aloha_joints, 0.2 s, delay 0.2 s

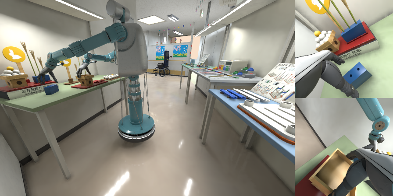R joints 57 13 -61 80 61 -61 -19, 504 36 850, -1 3 -100, 33 94 3, 96, tips 16 -20 119, 21 113 120, 4 111 123. L joints 73 21 -71 45 44 -50 42, 701 243 839, 0 -1 -100, -99 -15 0, 95, tips 15 9 124, 21 -99 126, 4 -103 126. Torso joints 307. Base. Camera -155 1148 1036, 1 -93 -37, -100 -1 -1
[1.266, 0.365, -1.248, 0.788, 0.761, -0.866, 0.726, 0.99, 0.015, 0.009, 0.124, 0.021, -0.099, 0.126, 0.004, -0.103, 0.126, 0.999, 0.234, -1.067, 1.405, 1.064, -1.065, -0.326, 1.00, 0.016, -0.020, 0.119, 0.021, 0.113, 0.120, 0.004, 0.111, 0.123, 0.307, 0.000, 0.000, 0.000]

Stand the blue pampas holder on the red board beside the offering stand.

[1.267, 0.366, -1.247, 0.788, 0.761, -0.866, 0.726, 1.00, 0.015, 0.008, 0.125, 0.021, -0.103, 0.125, 0.004, -0.104, 0.126, 1.005, 0.234, -1.068, 1.407, 1.063, -1.075, -0.320, 1.00, 0.015, -0.002, 0.124, 0.020, 0.095, 0.126, 0.005, 0.103, 0.125, 0.307, 0.000, 0.000, 0.000]
